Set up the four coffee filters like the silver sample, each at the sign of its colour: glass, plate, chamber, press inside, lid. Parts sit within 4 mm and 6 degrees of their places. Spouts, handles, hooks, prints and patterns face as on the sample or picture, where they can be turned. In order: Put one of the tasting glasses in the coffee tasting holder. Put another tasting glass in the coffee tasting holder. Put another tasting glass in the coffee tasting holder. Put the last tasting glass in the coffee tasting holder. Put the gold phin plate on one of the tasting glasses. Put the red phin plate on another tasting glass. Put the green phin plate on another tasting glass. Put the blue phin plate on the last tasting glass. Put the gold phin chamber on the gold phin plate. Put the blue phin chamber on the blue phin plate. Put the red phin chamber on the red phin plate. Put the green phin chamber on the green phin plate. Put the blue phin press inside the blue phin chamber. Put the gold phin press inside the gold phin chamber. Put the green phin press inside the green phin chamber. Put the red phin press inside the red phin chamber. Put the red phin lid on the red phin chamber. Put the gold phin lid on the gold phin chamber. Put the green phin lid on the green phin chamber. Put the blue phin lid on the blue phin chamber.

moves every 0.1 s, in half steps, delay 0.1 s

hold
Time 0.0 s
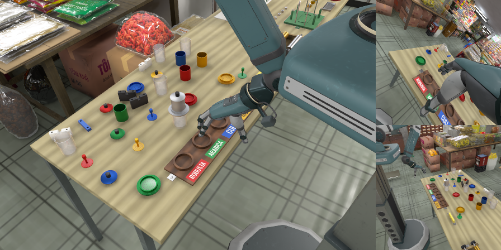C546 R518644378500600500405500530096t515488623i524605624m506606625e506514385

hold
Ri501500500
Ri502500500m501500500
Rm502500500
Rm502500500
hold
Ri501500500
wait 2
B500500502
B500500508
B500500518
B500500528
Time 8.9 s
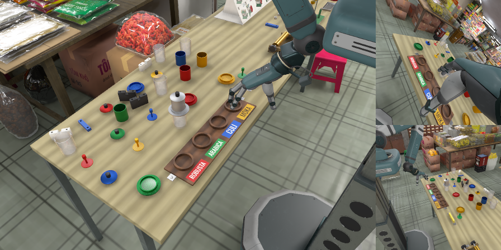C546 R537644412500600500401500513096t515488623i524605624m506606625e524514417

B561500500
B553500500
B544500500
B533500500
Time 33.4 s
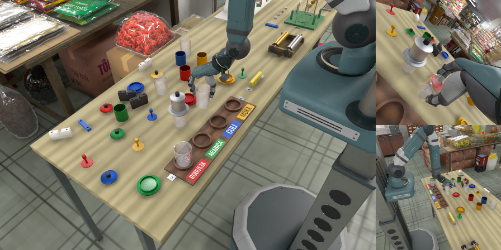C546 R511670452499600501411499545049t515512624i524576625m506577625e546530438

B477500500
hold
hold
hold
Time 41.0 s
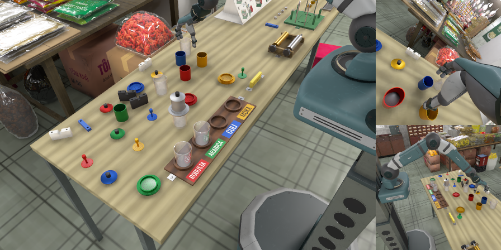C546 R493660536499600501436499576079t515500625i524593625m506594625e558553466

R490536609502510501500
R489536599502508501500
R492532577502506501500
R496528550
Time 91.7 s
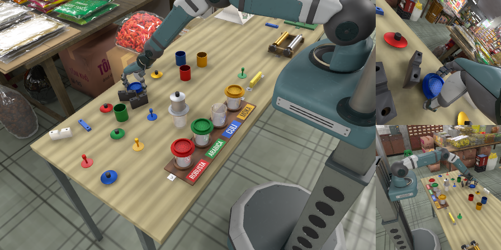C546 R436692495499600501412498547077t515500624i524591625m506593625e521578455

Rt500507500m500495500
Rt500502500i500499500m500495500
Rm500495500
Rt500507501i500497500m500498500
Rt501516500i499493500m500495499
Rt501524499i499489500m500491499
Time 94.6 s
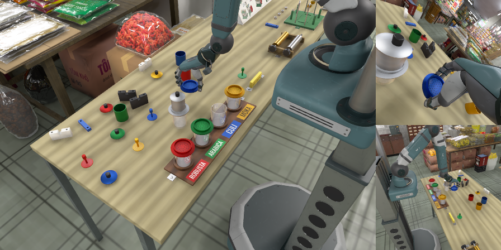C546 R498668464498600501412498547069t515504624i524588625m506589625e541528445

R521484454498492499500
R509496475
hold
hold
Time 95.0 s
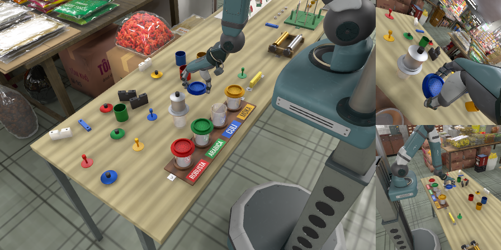C546 R502665456498600501410498544069t515504624i524588625m506589625e542525442

hold
B496500500
B483500500
B467500500
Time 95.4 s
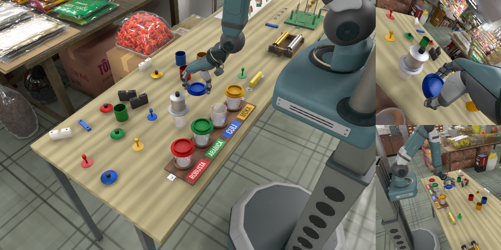C546 R503665455499600500410499544069t515504624i524588625m506589625e544525440

B453500499
B449500499
B454500499
R499500502 B468500500
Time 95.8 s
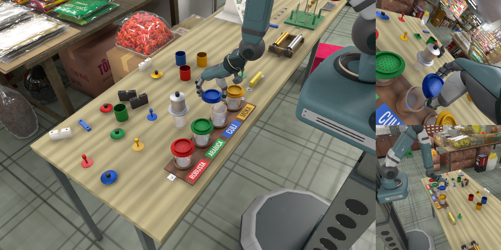C546 R519665442498600501410498544069t515504624i524588625m506589625e558525427

B485500500
hold
hold
hold
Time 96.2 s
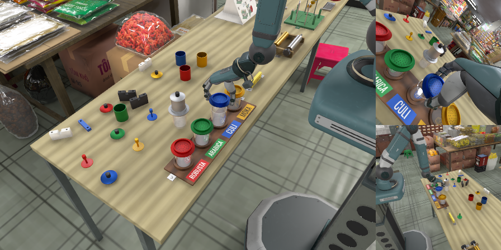C546 R521665440499600500410499544069t515504624i524588625m506589625e561525425

hold
Rt502516499
hold
hold
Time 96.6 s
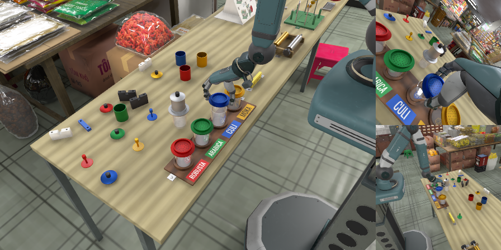C546 R521665440498600500410498544069t515504624i524588625m506589626e561525425

hold
R499510490500496500500
R499520483500494500500
R500522486
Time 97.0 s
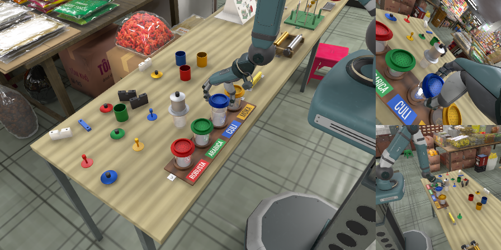C546 R521667438499600501409498542069t516504624i524588625m506589626e559527424

R499516494
R501514498
R500516500
R500516500
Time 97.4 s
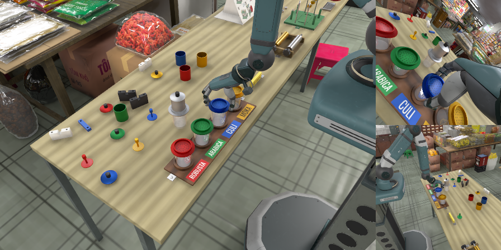C546 R521670437499600500409498541069t516504624i524588625m506589626e556530425

R500512500
hold
Rt500516500i499492500
hold
hold
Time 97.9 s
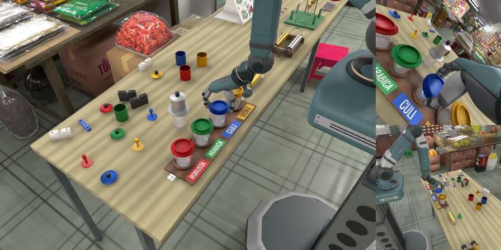C546 R521672437499600501409498541069t516504624i524588625m506589626e555532426

Rt500508500i500496500m500497500
R500502500t501500500i501500500m500499500
Rt500498500i500502500m500502500
Rt500496500i500504500m500504500
Rt500492500i499508500m500509500
Rt500494500i500507500m500507500
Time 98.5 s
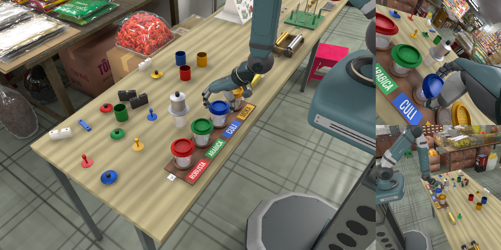C546 R521672437499600500409498541076t516500624i524591625m506592626e555532426

Rt500497500m500503500
Rt499501500
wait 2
R500496500
R500494500
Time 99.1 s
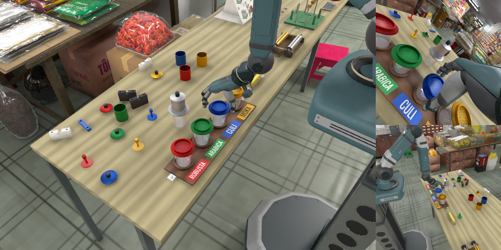C546 R521672437499600500409498541085t515497624i524597625m506597626e555532426

R500486500
R502474501
R499464509500502500500
R498462521500504500500
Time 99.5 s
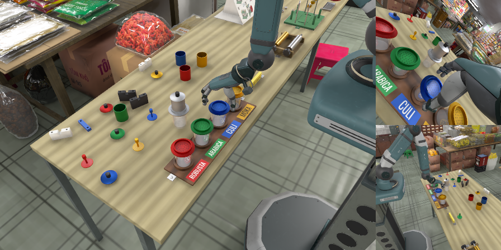C546 R521667438498600501409498542085t515497624i524597625m506597626e559527424

R495468547500510500500
R492478581500518500500
R489486606500522500500
R489492618500524500500
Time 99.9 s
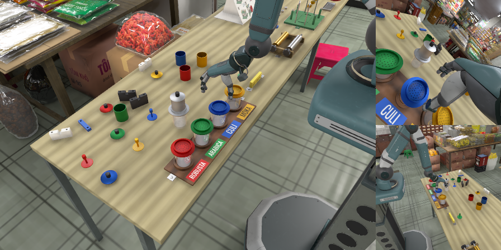C546 R519662452499600501414498552085t515497624i524597625m506597626e565524429

R489498620500522500500
R488500622500522500500
R488502622500520500500
R489504620502518501500
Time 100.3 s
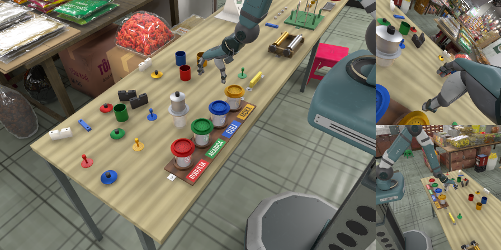C546 R516662476499600500423499564085t515497624i524597625m506597626e567528439

R489508620502516501500
R489510620502516501500
R489510620500514500500
R491512619502514501500
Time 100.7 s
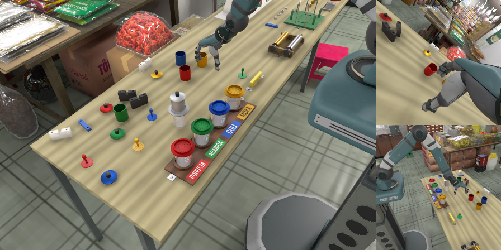C546 R513664497499600501430499572085t515497624i524597625m506597626e567534446

R491516619502512501500
R489520618502512501500
R488524615502510501500
R491530607502510501500
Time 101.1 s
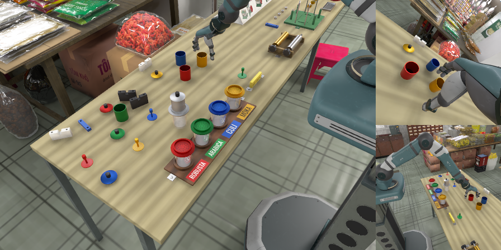C546 R511668524499600501438499578085t515497624i524597625m506597626e567548459

R493534587502508501500
R496536557
R497528529
hold
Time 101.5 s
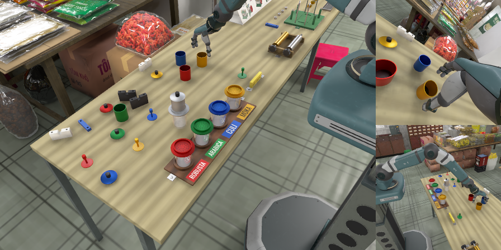C546 R509675537499600501441499581085t515497624i524597625m506597626e567560464

R501502503500500500500
hold
hold
hold
R499516497t500506500i500495500m500496499
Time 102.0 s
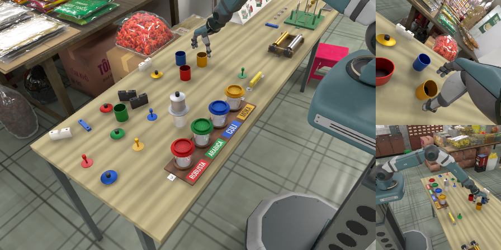C546 R509675537499600501441499581085t515497624i524597625m506597626e567561465

R499534497
R500546500t500506500i500495500m500495500
R500544500t500506500i500495500m500495500
R500532500t500506500i500495500m500495500
